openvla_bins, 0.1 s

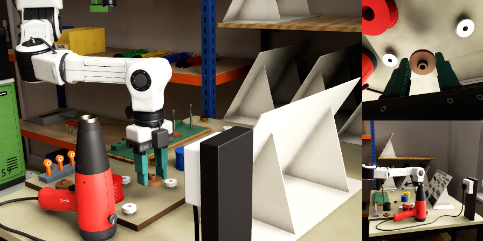R -65 124 1018, 3 96 27, 74 -21 65, 42. Base. Camera 484, -3 -96 -28

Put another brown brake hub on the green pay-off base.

125 114 138 129 125 127 89 128 128 128
